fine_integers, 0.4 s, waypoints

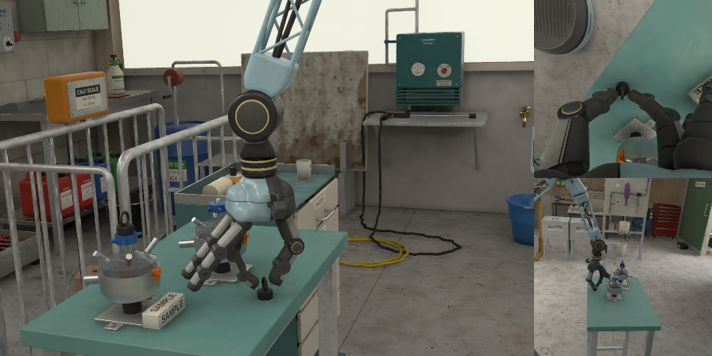R 622 -136 883, 0 0 -100, 97 24 0, 17, tips 0 -21 176, 30 125 157, 0 19 178, -30 124 158. Camera 648 967 1302, -3 -97 -22, -100 4 -4
62207,-13554,88263,-19347,-24743,5,1686,0,-2148,17590,3034,12474,15666,0,1867,17810,-3034,12394,15774

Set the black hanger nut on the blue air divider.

62195,-13540,87933,-19359,-24761,-15,117,0,-1325,17590,3034,12492,15645,0,1035,17815,-3034,12539,15707
